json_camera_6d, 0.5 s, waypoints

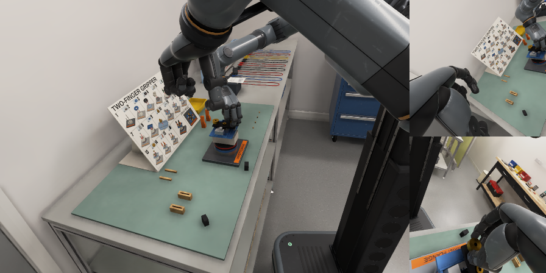R 107 -58 970, 13 85 51, 35 44 -83, 16, tips 15 29 123, 25 63 125, 6 60 124, -13 41 58. L -13 -58 444, 9 82 56, 65 38 -66, 32, tips 17 -13 109, 27 -79 110, 6 -44 75, -13 -40 67. Base. Camera 660, -9 -83 -55
{"right": {"position": [0.107, -0.058, 0.970], "rotation": [0.927, -0.285, 0.244, 0.352, 0.441, -0.825], "gripper": 0.016, "thumb": [0.015, 0.029, 0.123], "index": [0.025, 0.063, 0.125], "middle": [0.006, 0.060, 0.124], "ring": [-0.013, 0.041, 0.058]}, "left": {"position": [-0.013, -0.058, 0.444], "rotation": [0.758, -0.422, 0.498, 0.646, 0.377, -0.664], "gripper": 0.032, "thumb": [0.017, -0.013, 0.109], "index": [0.027, -0.079, 0.110], "middle": [0.006, -0.044, 0.075], "ring": [-0.013, -0.040, 0.067]}, "base": [0.000, 0.000, 0.000]}

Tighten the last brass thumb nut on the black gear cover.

{"right": {"position": [0.109, -0.058, 0.970], "rotation": [0.817, 0.242, -0.523, -0.572, 0.445, -0.689], "gripper": 0.001, "thumb": [0.019, 0.044, 0.119], "index": [0.024, 0.055, 0.123], "middle": [0.006, 0.053, 0.121], "ring": [-0.013, 0.043, 0.056]}, "left": {"position": [-0.013, -0.057, 0.443], "rotation": [0.758, -0.421, 0.499, 0.646, 0.377, -0.663], "gripper": 0.032, "thumb": [0.017, -0.013, 0.109], "index": [0.027, -0.079, 0.110], "middle": [0.006, -0.044, 0.075], "ring": [-0.013, -0.040, 0.067]}, "base": [0.000, 0.000, 0.000]}
